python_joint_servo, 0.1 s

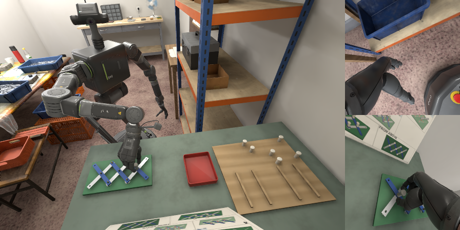R joints 103 43 -110 76 62 -90 110, 595 -401 888, 1 -3 -100, 26 -96 4, 14, tips 15 27 124, 15 68 126, 6 43 74, -10 40 65, -22 39 59. L joints -1 42 -61 48 56 -7 65, 103 400 347, -26 -48 -84, -57 -62 54, 96, tips 15 12 123, 21 -106 124, 4 -106 125, -13 -107 122, -28 -104 102. Torso joints 239. Base. Camera 949 -616 1472, -43 63 -65, 85 52 -6
right.servo_j([1.791, 0.749, -1.912, 1.321, 1.078, -1.571, 1.920])
right.gripper.move(0.014)
right.move_thumb(0.015, 0.027, 0.124)
right.move_index(0.015, 0.068, 0.126)
right.move_middle(0.006, 0.043, 0.074)
right.move_ring(-0.010, 0.040, 0.065)
right.move_little(-0.022, 0.039, 0.059)
left.servo_j([-0.026, 0.730, -1.070, 0.831, 0.980, -0.118, 1.131])
left.gripper.move(0.096)
left.move_thumb(0.015, 0.012, 0.123)
left.move_index(0.021, -0.106, 0.124)
left.move_middle(0.004, -0.106, 0.125)
left.move_ring(-0.013, -0.107, 0.122)
left.move_little(-0.028, -0.104, 0.102)
torso.move(0.239)
base.move(0.000, 0.000, 0.000)

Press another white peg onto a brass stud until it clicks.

right.servo_j([1.855, 0.763, -1.929, 1.348, 1.101, -1.575, 1.868])
right.move_index(0.015, 0.067, 0.126)
right.move_middle(0.006, 0.044, 0.074)
right.move_ring(-0.010, 0.040, 0.066)
right.move_little(-0.021, 0.039, 0.059)
left.servo_j([-0.027, 0.730, -1.068, 0.832, 0.978, -0.118, 1.132])
